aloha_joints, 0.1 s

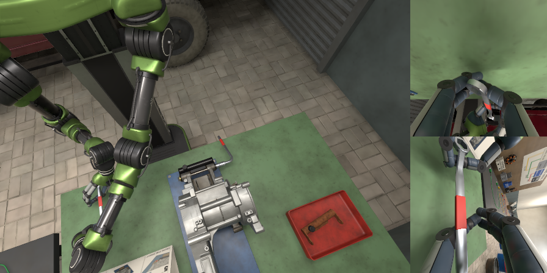R joints -35 -25 134 -30 -96 90, 379 -242 836, 56 -75 -35, 1 -42 91, 0, tips 0 -4 145, 12 4 146, -12 4 146. L joints -36 49 41 48 -99 124, 479 -200 814, -48 16 -86, -30 -95 -1, 0, tips 0 -1 140, 12 -1 144, -12 -3 143. Torso joints 520. Base. Camera 665 216 1682, -43 10 -90, 33 94 -5
[-0.631, 0.859, 0.714, 0.829, -1.732, 2.166, 0.00, 0.000, -0.001, 0.140, 0.012, -0.001, 0.144, -0.012, -0.003, 0.143, -0.615, -0.440, 2.331, -0.526, -1.678, 1.568, 0.00, 0.000, -0.004, 0.145, 0.012, 0.004, 0.146, -0.012, 0.004, 0.146, 0.520, 0.000, 0.000, 0.000]

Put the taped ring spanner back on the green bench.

[-0.624, 0.841, 0.751, 0.835, -1.748, 2.173, 0.00, 0.000, -0.018, 0.129, 0.012, 0.014, 0.134, -0.012, 0.011, 0.135, -0.636, -0.430, 2.328, -0.535, -1.696, 1.580, 0.00, 0.000, -0.002, 0.144, 0.012, 0.002, 0.146, -0.012, 0.002, 0.146, 0.520, 0.000, -0.015, 0.000]
